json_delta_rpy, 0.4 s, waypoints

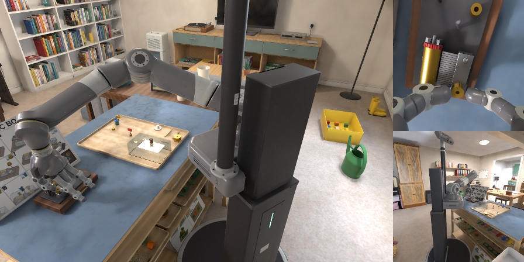R 308 636 873, 0 0 -100, -67 -74 0, 19, tips 0 -22 158, 30 125 157, 0 20 160, -30 119 162. Base. Camera -539 561 1566, 72 -45 -54, -53 -85 0

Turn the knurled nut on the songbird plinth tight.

{"arm": {"position": {"x": 1.3, "y": 0.1, "z": -0.1}, "rotation": {"roll": 0.0, "pitch": 0.0, "yaw": 5.8}, "grip": 0.06, "thumb": {"thumb_x": 0.0, "thumb_y": 2.6, "thumb_z": -0.8}, "index": {"index_x": 0.0, "index_y": 0.2, "index_z": -0.3}, "middle": {"middle_x": 0.0, "middle_y": -4.0, "middle_z": -0.8}, "ring": {"ring_x": 0.0, "ring_y": 5.1, "ring_z": -4.8}}}
